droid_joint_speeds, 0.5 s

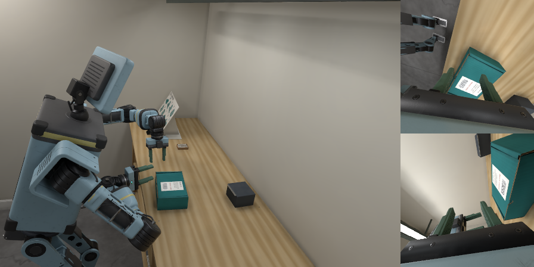R joints 69 26 -103 140 -51 -100 -7, 373 -33 1032, 97 24 6, 4 7 -100, 60. L joints 101 36 -75 112 89 -92 -11, 440 106 1018, 1 -17 -99, 100 8 0, 60. Torso joints 461. Base. Camera 123 -1113 1754, 38 83 -41, 92 -37 10

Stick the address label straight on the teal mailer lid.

[-0.04, 0.01, 0.05, 0.00, -0.09, 0.06, -0.04, 0.46, 0.00, 0.00, 0.00, 0.00, 0.00, 0.00, 0.00, 0.45, 0.000, 0.000, 0.000, 0.000]
